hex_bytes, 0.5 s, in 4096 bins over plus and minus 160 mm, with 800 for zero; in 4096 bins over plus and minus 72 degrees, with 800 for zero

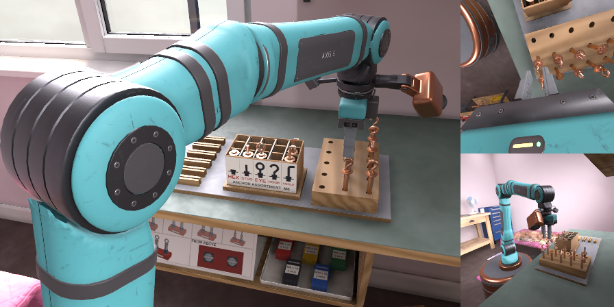R 216 452 728, 0 100 0, 30 0 95, 22. Base. Camera 613, -3 53 85, 100 6 0

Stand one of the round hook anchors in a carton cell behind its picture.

7F8814984800800800CCA800800800
